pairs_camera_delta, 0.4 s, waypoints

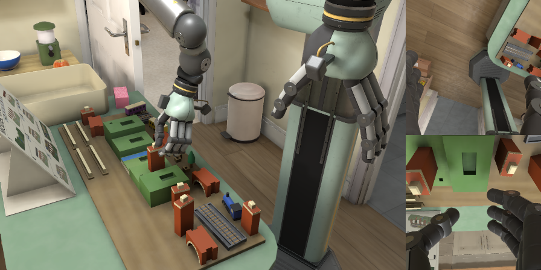R -98 28 1012, -34 90 28, 56 44 -70, 35, tips 0 -27 144, 23 25 147, 0 25 147, -23 25 147. L 175 -13 569, -2 85 53, -76 -35 54, 126, tips 0 76 145, 23 -74 147, 0 -74 147, -23 -74 147. Base. Camera 729, 2 -85 -53

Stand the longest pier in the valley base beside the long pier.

R: position x=+57 y=+86 z=-111 rotation rx=+1.1 ry=-8.8 rz=-5.1 grip=+1 thumb thumb_x=+0 thumb_y=+0 thumb_z=+1 index index_x=+0 index_y=+1 index_z=+0 middle middle_x=+0 middle_y=+0 middle_z=+0 ring ring_x=+0 ring_y=+0 ring_z=+0 | L: position x=+1 y=+0 z=+0 rotation rx=+0.0 ry=+0.0 rz=+0.1 | base forward=+0 left=+0 turn_left=+0.0
